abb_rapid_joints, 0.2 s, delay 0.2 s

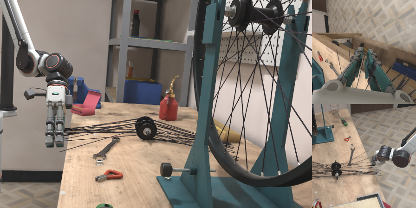R joints -10 20 151 -30 68 -26, 564 -26 -4, 45 -39 -80, -52 62 -59, 13. Torso joints 18. Camera 1302 -673 275, -52 84 -15, 84 54 10
MoveAbsJ [-9.8,19.9,151.5,-29.9,67.9,-26.1], vmax, fine, tool0;
g_MoveTo 13.0;
Set_torso [18.2];

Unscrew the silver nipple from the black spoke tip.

MoveAbsJ [-3.3,18.9,143.2,-13.7,74.6,-40.0], vmax, fine, tool0;
